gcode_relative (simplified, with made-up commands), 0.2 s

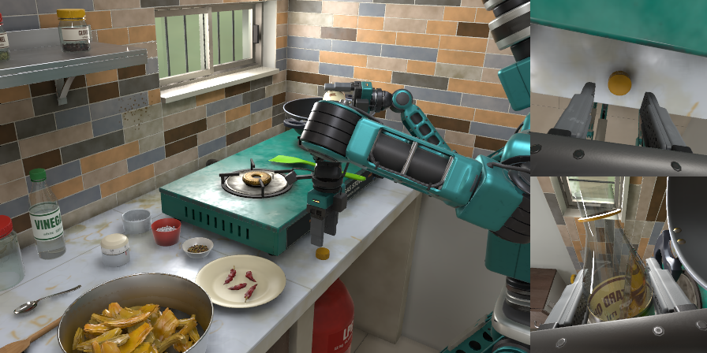R 630 -251 1096, 87 50 0, 12 -21 -97, 63. L 444 90 861, 0 0 -100, 0 -100 0, 54. Camera -8 992 1428, 52 -76 -39, -82 -57 1

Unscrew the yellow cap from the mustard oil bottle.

T1 G91 G1 X-0.6 Y0.7 Z0.6 A2.2 B1.3 C0.1 S60.7
T2 G91 G1 X-0.4 Y-0.1 Z17.8
